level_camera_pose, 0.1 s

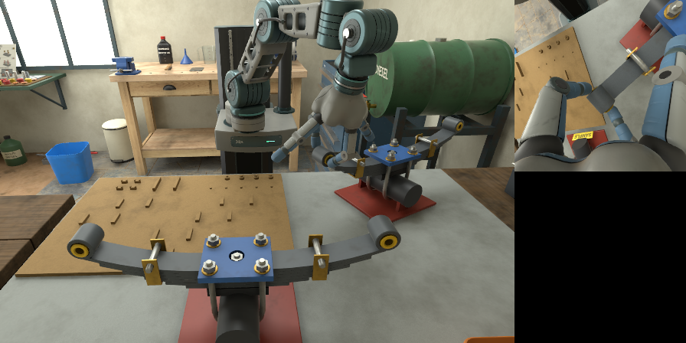R 145 290 644, -14 95 28, 41 31 -85, 45, tips 0 -33 157, 124 0 138, 0 32 157, -125 0 138. Base. Camera 487, -1 46 89, 100 2 0
R536573411486595528541531415045t500500500i500500500m500500500r500500500 B500500500

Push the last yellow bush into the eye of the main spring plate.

R536573411486595528541531415039t500503499m500495498r501500501
